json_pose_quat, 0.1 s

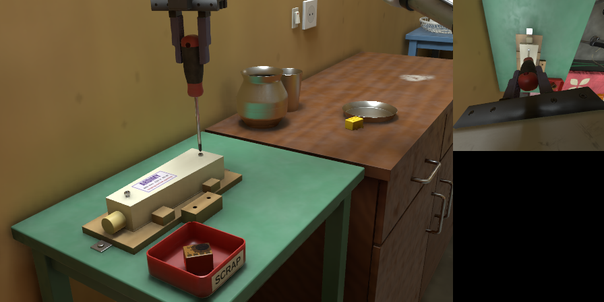R 749 153 1016, -1 0 -100, -96 -28 1, 31. Base. Camera 243 770 1179, 54 -75 -39, -82 -57 -3
{"arm": {"position": [0.749, 0.153, 1.016], "rotation": [0.002, 0.800, -0.601, -0.002], "gripper": 0.031}, "base": [0.000, 0.000, 0.000]}

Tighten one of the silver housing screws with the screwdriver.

{"arm": {"position": [0.746, 0.153, 1.016], "rotation": [0.003, 0.932, -0.363, -0.001], "gripper": 0.021}}
